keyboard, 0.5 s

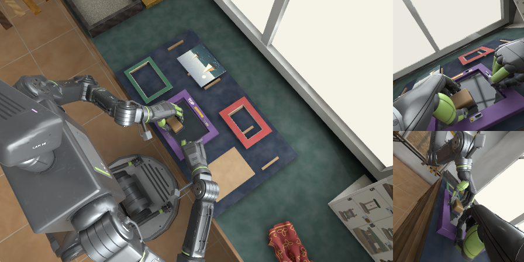R -34 1008 253, -3 89 45, -37 -43 83, 0, tips 17 40 102, 20 53 106, 6 45 62, -10 43 56, -22 42 51. L -93 992 351, 28 95 -11, -80 17 -57, 34, tips 16 -21 124, 21 -70 126, 4 -70 125, -13 -69 122, -27 -65 109. Base. Camera 1042, -1 95 31, 100 1 0

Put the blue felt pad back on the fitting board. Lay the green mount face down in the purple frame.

R> thumb 0 5 -3 index 1 -4 -3 middle 0 0 -3 ring 0 1 -1 little 0 0 -1 L> a18 r1 w24 x15
